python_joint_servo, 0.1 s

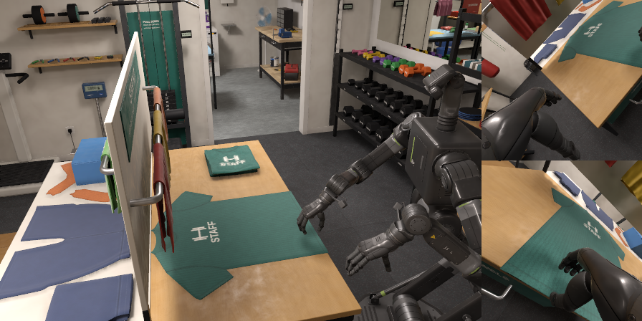R joints 39 12 -59 99 13 -82 46, 459 28 839, 0 0 -100, 96 28 0, 49, tips 15 15 124, 21 79 125, 4 79 125, -12 80 122, -27 82 109. L joints -15 52 41 130 62 -91 12, 323 432 998, 0 0 -100, -100 0 0, 96, tips 15 12 123, 21 -106 124, 4 -106 125, -13 -107 122, -28 -104 102. Torso joints 327. Base. Camera 600 1386 1837, 10 -89 -44, -100 -9 -3
right.servo_j([0.686, 0.212, -1.030, 1.728, 0.229, -1.423, 0.804])
right.gripper.move(0.049)
right.move_thumb(0.015, 0.015, 0.124)
right.move_index(0.021, 0.079, 0.125)
right.move_middle(0.004, 0.079, 0.125)
right.move_ring(-0.012, 0.080, 0.122)
right.move_little(-0.027, 0.082, 0.109)
left.servo_j([-0.267, 0.905, 0.717, 2.276, 1.080, -1.585, 0.202])
left.gripper.move(0.096)
left.move_thumb(0.015, 0.012, 0.123)
left.move_index(0.021, -0.106, 0.124)
left.move_middle(0.004, -0.106, 0.125)
left.move_ring(-0.013, -0.107, 0.122)
left.move_little(-0.028, -0.104, 0.102)
torso.move(0.327)
base.move(0.000, 0.000, 0.000)

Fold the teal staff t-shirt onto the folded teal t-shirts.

right.servo_j([0.692, 0.222, -1.046, 1.724, 0.233, -1.409, 0.819])
right.gripper.move(0.050)
right.move_thumb(0.015, 0.014, 0.124)
right.move_little(-0.027, 0.081, 0.109)
